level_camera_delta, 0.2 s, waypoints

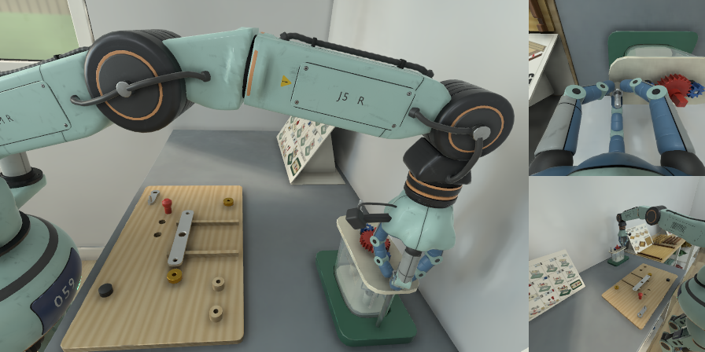R 220 341 301, 1 100 0, 43 0 90, 11, tips 0 -12 145, 12 7 146, -12 7 146. Base. Camera 492, 2 49 87, 100 -4 0

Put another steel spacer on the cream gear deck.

R500502500500500500489t500508496i488493493m512495494 B500500500
